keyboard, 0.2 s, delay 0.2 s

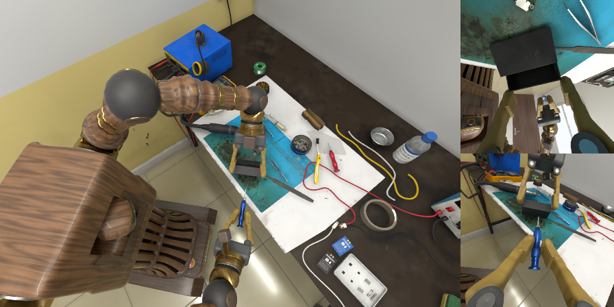R -10 612 117, 23 41 88, 97 2 -26, 13. L 12 601 252, -10 77 -63, 99 0 -16, 80. Camera 672, -6 89 46, 100 7 0

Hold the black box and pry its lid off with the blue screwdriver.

R> x13 L> d4 r19 w16 i2 e1 l1 x4
